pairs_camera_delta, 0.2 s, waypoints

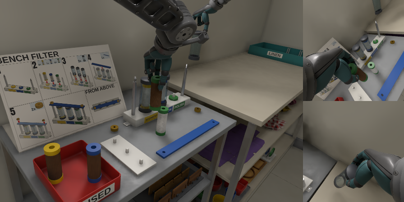R 225 -333 1117, -8 89 44, -70 -37 61, 50, tips 16 13 124, 24 77 125, 7 79 126, -10 43 56. L 19 -54 708, -8 89 44, 37 44 -82, 29, tips 15 -26 124, 24 -69 125, 6 -70 125, -10 -43 55. Base. Camera 487, 9 -90 -44

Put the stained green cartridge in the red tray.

R: position x=+0 y=-1 z=+0 rotation rx=+0.1 ry=+0.0 rz=+0.0 grip=-15 thumb thumb_x=+1 thumb_y=+23 thumb_z=-4 index index_x=-2 index_y=-9 index_z=-1 middle middle_x=+0 middle_y=-12 middle_z=-3 ring ring_x=+0 ring_y=-1 ring_z=+0 | L: position x=-73 y=+35 z=-64 rotation rx=+0.3 ry=-6.6 rz=-3.1 grip=-15 thumb thumb_x=+2 thumb_y=-18 thumb_z=-5 index index_x=-1 index_y=+10 index_z=-2 middle middle_x=+0 middle_y=+10 middle_z=-3 ring ring_x=+0 ring_y=+0 ring_z=+0 | base forward=+0 left=+0 turn_left=+0.0
